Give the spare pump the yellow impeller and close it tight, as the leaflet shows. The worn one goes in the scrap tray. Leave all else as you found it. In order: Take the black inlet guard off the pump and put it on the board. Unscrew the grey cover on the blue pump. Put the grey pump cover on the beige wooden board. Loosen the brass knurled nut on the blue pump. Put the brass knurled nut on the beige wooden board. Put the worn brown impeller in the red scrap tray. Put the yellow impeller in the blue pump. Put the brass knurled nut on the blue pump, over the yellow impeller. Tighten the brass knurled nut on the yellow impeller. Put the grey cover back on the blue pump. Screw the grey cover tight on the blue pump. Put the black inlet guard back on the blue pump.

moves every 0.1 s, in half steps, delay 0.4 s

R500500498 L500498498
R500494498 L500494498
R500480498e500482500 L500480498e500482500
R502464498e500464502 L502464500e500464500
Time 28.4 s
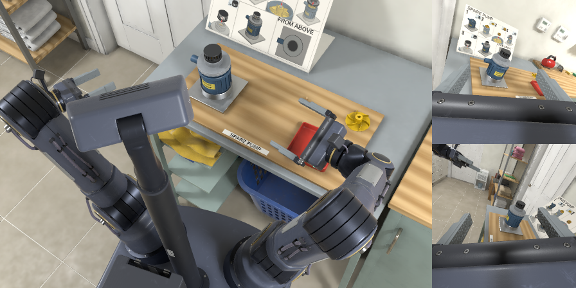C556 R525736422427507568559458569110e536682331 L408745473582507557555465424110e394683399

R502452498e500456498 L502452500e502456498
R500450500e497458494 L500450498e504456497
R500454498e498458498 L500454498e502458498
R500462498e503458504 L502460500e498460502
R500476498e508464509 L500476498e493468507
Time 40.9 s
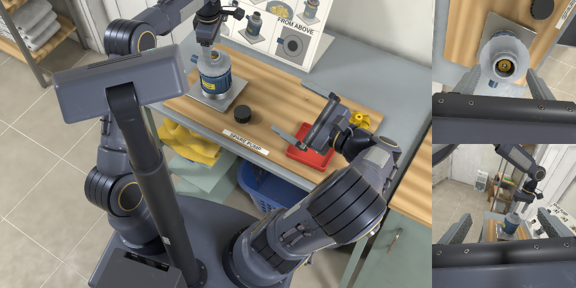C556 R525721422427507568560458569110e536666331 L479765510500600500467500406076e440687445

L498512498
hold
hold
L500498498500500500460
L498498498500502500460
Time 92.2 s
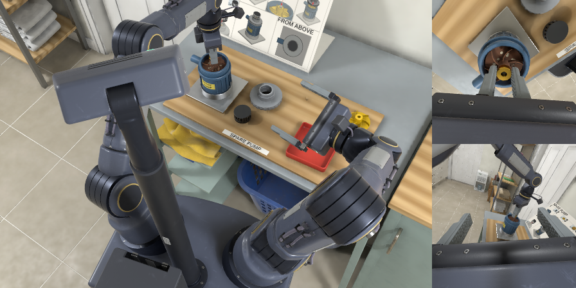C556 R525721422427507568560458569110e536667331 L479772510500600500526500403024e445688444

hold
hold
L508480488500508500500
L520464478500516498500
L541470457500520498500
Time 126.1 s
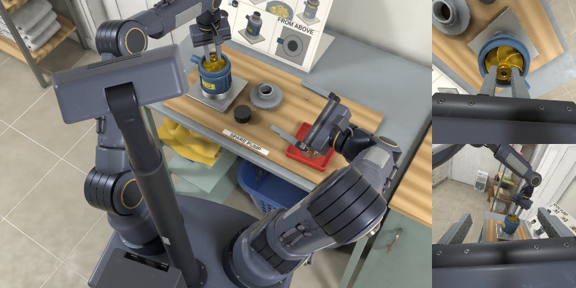C556 R525721422427507568560458569110e536666331 L479772510500600500401500488022e434691450

L498504498500608500500
L498504498500606500500
L498504498500610500500
L498502498500608500500e480520514
L498502500500610500500
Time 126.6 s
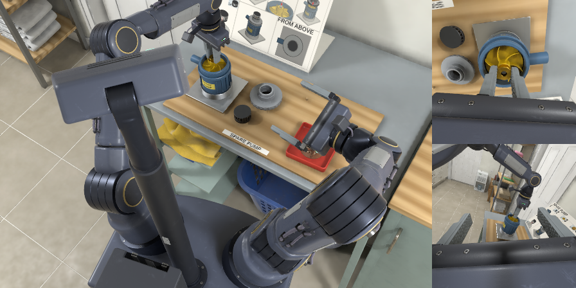C556 R525721422427507568559458569110e536666331 L479772510500600500439500579022e429694453

L498502500500608498500
L498502500502610498500
L498502500502608500500
L498502500502608500500
L498502500502606500500
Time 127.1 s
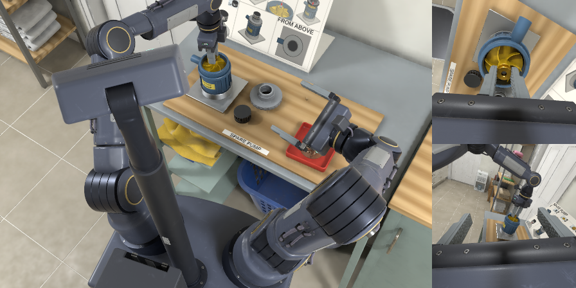C556 R525721422427507568560458569110e536666331 L479772510500600500535500594022e425698456

L498502500502606500500
L500502500502608498500
L500502500502610498500e486522513
L500502500502600498514
L500502500500560498500
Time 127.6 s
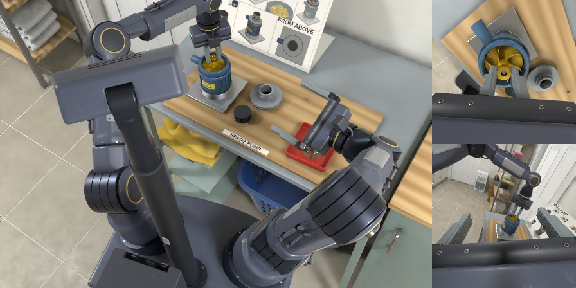C556 R525721422427507568559458569110e536666331 L479772510500600500598500519022e422701458

L500502500500522500500
hold
hold
hold
hold
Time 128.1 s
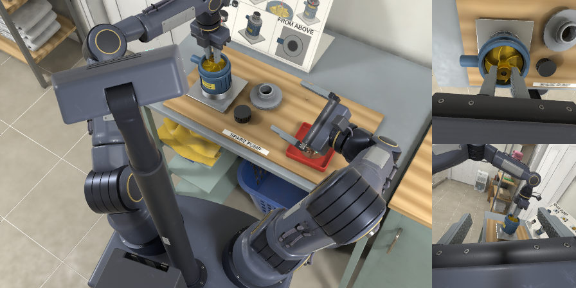C556 R525721422427507568559458569110e536666331 L479772510500600499578500437022e419705460

hold
hold
L498498498500458498500
L498498498500416500500
L500498498500402500500
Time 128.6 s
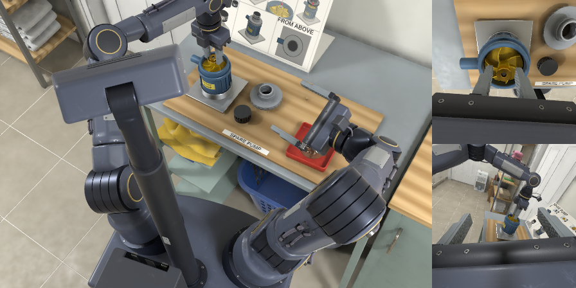C556 R525721422427507568559458569110e536666331 L479772510500600500576500435036e419705461

L500498498500402500500
L498498498500402500500e507490495
L500498498500398500500
L499498496500398500500
L498498498500402500500
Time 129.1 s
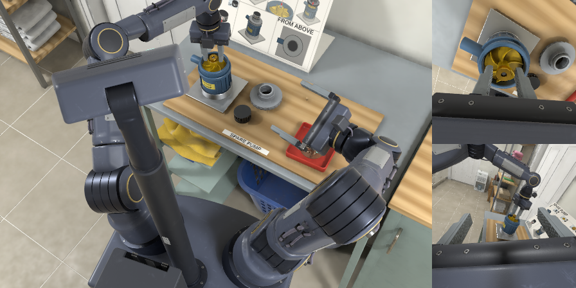C556 R525721422427507568559458569110e536666331 L479772510501600500599499489036e420703459

L500498498500400500500
L500498498498400500500
L500498498500400500500
L498498498500402500500e509492494
L499498496498402500500
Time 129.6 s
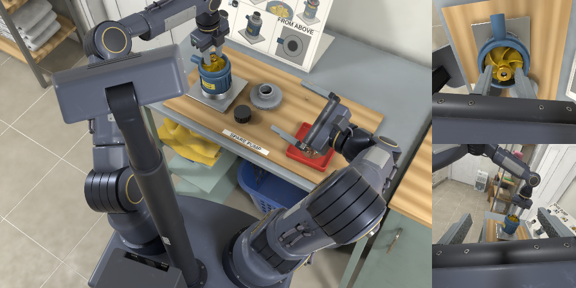C556 R525721422427507568559458569110e536666331 L479772510501600500566499575036e423699457

L498500498498402500500
L500498498500398500500
L500498498500400500500
L500498498500402500500
L498498498500400500500
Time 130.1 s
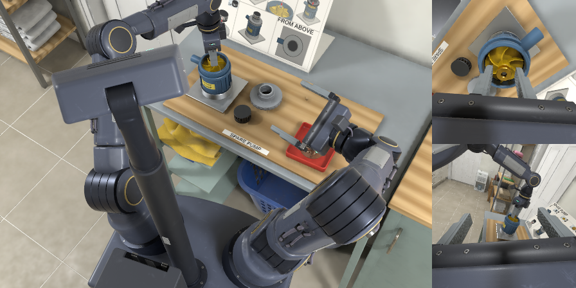C556 R525721422427507568559458569110e536666331 L479772510501600500478500597036e426696454

L498498498500398500500
L498498498500402500500
L500498498500400500500e513494493
L500498498500402500500
L498500498500402500500
